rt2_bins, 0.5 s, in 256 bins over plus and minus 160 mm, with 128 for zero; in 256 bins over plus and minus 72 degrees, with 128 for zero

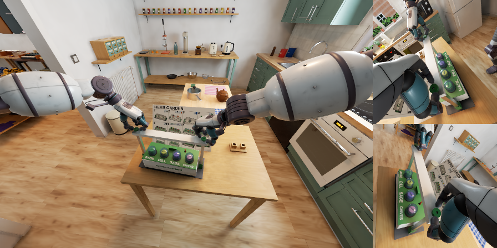R 583 -25 258, 0 -1 -100, 66 75 -1, 16, tips 24 33 133, 26 84 135, 9 54 92. L 611 330 258, 0 1 -100, -4 100 1, 16, tips 24 -32 133, 25 -84 135, 9 -54 92. Base. Camera 161 10 713, 75 9 -65, 12 -99 0

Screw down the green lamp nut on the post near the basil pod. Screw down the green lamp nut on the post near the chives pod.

0 129 129 127 128 127 152 220 128 128 128 128 128 128 128 128 128 129 128 128 127 128 152 220 128 128 128 128 128 128 128 128 128 128 128 128
